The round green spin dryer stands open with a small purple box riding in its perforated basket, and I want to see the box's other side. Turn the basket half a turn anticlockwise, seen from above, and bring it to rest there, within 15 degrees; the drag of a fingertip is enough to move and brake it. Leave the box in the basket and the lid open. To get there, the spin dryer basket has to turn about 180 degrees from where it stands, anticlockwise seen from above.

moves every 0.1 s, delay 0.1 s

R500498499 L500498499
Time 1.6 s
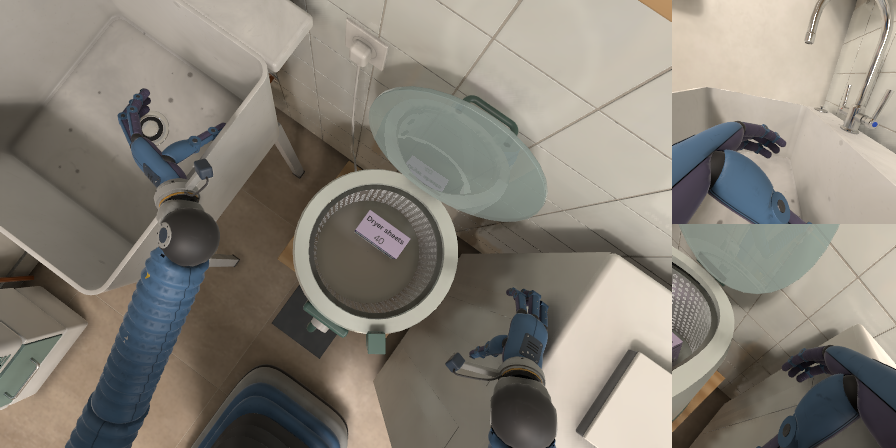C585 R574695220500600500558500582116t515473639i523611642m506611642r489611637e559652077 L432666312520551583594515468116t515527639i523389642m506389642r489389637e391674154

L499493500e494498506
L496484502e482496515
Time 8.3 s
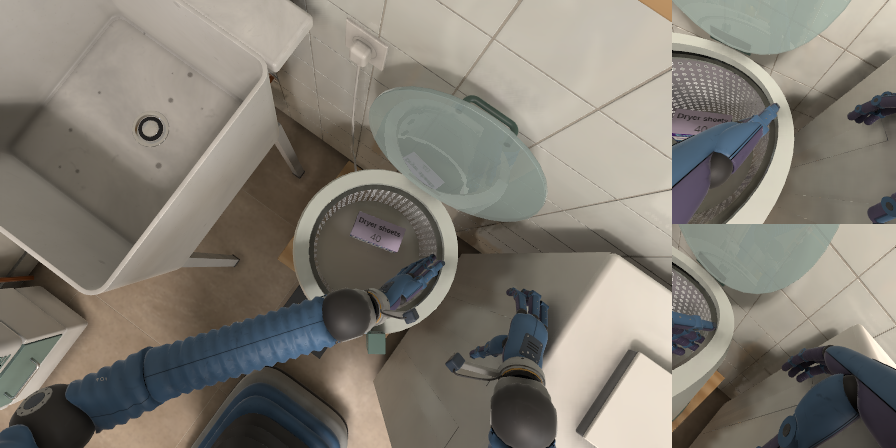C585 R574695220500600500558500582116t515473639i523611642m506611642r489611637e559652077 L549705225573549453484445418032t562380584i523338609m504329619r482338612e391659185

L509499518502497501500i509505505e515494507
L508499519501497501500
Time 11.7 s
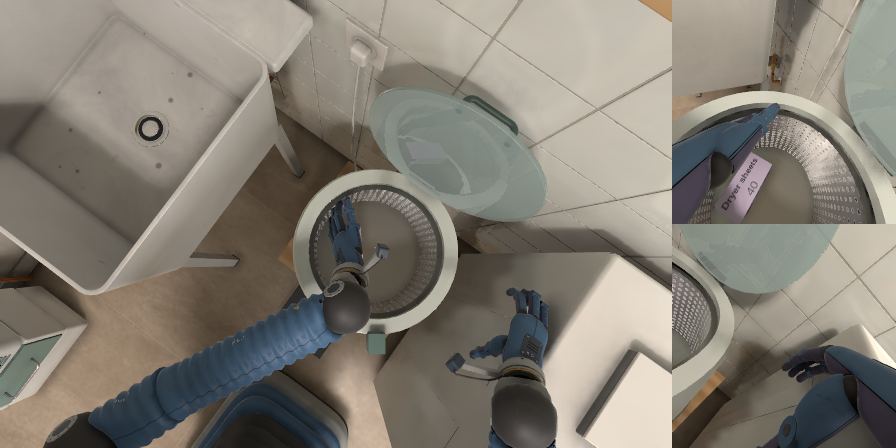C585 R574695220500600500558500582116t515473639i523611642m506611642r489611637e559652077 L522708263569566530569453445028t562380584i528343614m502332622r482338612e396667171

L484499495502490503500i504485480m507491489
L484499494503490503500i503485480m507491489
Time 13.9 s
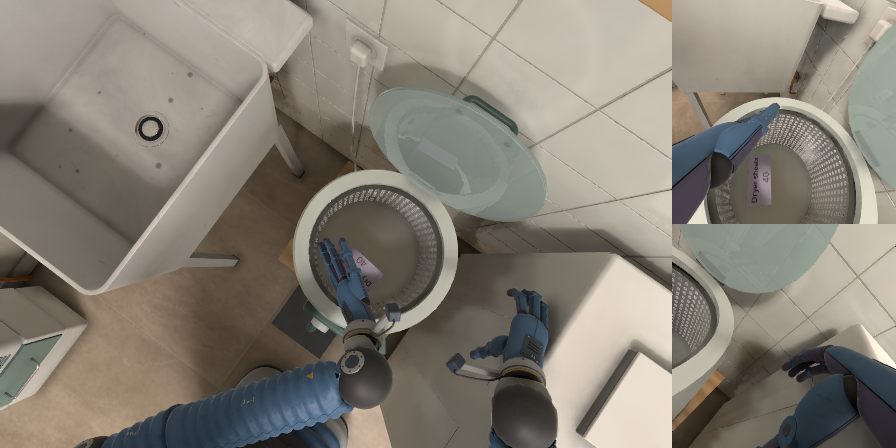C585 R574695219500600500558500582116t515473639i523611642m506611642r489611637e559652077 L523690245564562546576457452038t562380584i528335606m507319606r482338612e399671160

R499499500 L497462470505511497500m498506508e478502500
L494464467504510497500i500501501m499503503e479502498
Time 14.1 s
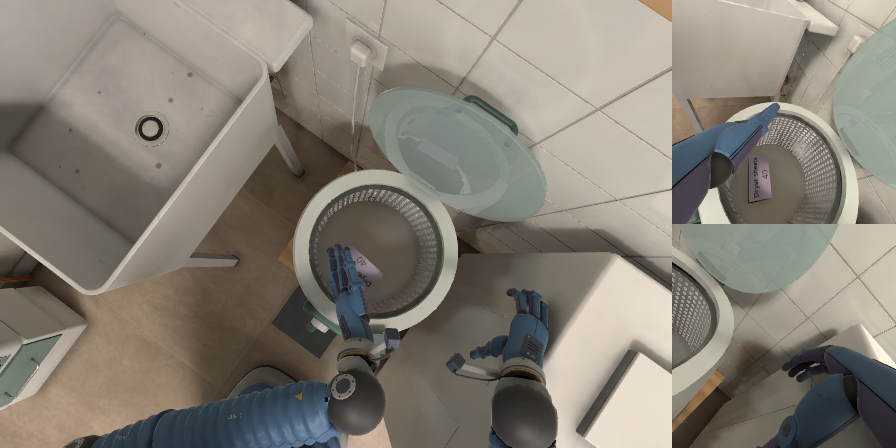C585 R574695219500600500558500582116t515473639i523611642m506611642r489611637e559652077 L523682238569559543571458444031t562380584i527342615m505326615r482338612e395672160

L493465465504509497500i500501501e481502496
L492469463504508498500i500496495e483503493
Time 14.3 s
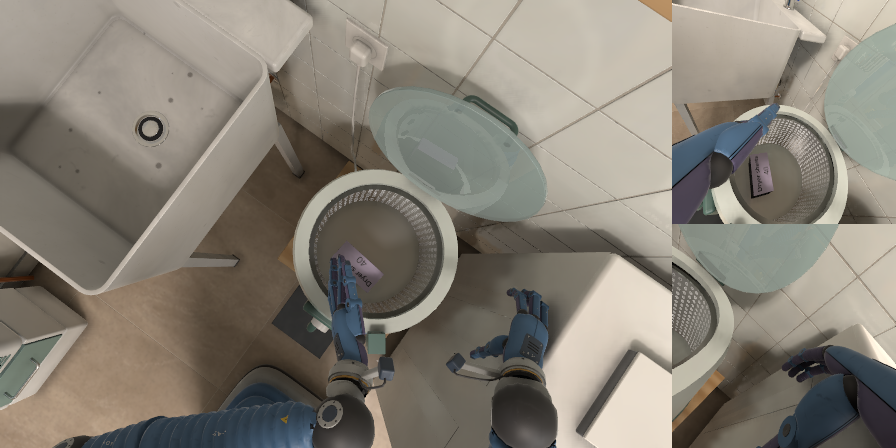C585 R574695219500600500558500582116t515473639i523611642m506611642r489611637e559652077 L522674231573556540566458438029t562380584i527344617m504328618r482338612e390672160

L491472461503506498500e485503491
L491476462502504499500e489503490
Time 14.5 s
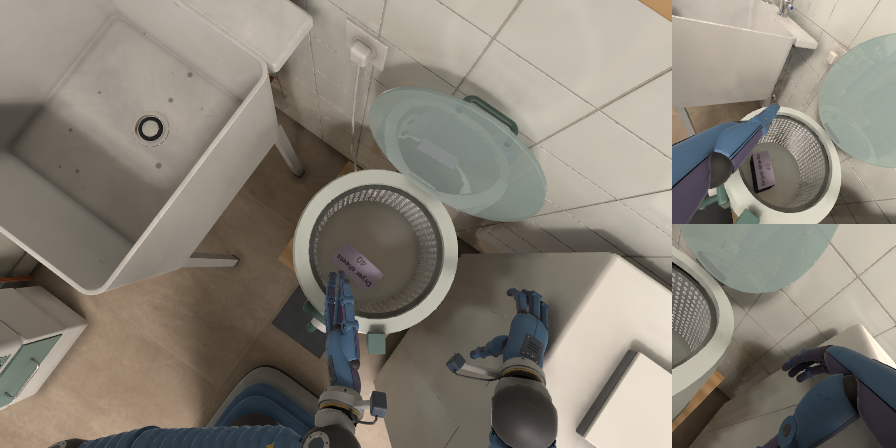C585 R574695219500600500558500582116t515473639i523611642m506611642r489611637e559652077 L521668223575554537562460433029t562380584i526343617m504328617r482338612e386673158

L491481464501503499500e492504489
L493486472i500501500e495504491
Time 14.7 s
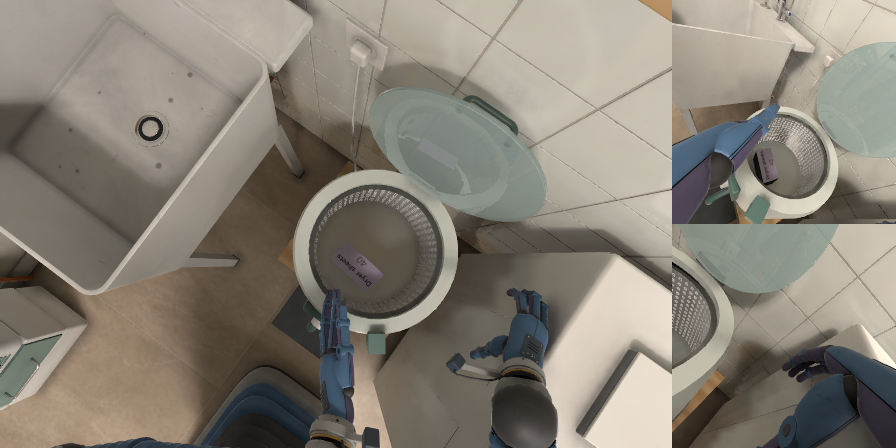C585 R574695219500600500558500582116t515473639i523611642m506611642r489611637e559652077 L519662213577553536560460431030t562380584i526342615m504328617r482338612e383674155

L495492481e498502493
L497495491i501496494
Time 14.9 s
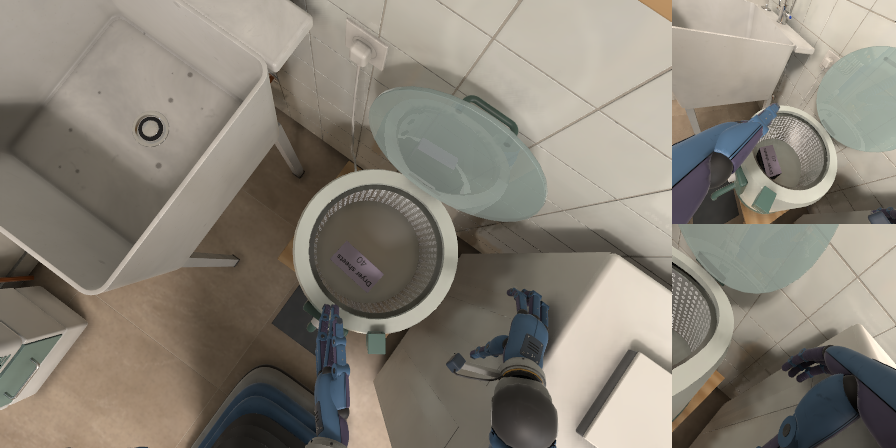C585 R574695219500600500558500582116t515473639i523611642m506611642r489611637e559652077 L518661209577553536560460430029t562380584i526345618m504328617r482338612e382674154

L499497497
hold
